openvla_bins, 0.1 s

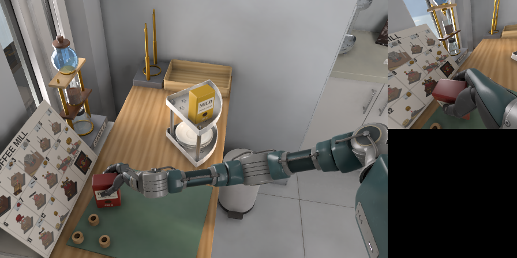R -291 183 1090, -79 53 32, -17 -68 71, 49, tips 15 13 125, 21 77 125, 4 77 125, -12 76 122, -28 75 109. Base. Camera 993, 5 -73 -69

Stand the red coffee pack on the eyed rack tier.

128 128 128 128 128 128 83 129 129 128 128 128 128 128 127 128 128 128 128 128 129 127 128 128 128
